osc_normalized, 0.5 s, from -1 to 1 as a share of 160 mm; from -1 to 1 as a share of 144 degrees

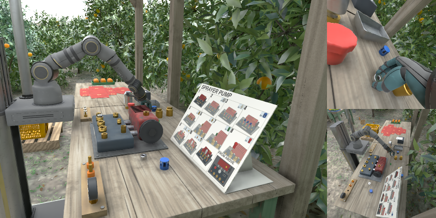R 596 54 18, 0 0 -100, 87 50 0, 21, tips 13 21 105, 21 55 106, 5 54 106. Base. Camera 227 -1216 412, 35 90 -27, 94 -35 3

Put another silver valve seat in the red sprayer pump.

[-0.018, 0.008, 0.205, 0.000, 0.000, 0.000, 0.87, 0.006, 0.046, -0.013, -0.007, -0.029, -0.002, 0.000, -0.024, -0.002, 0.000, 0.000, 0.000]
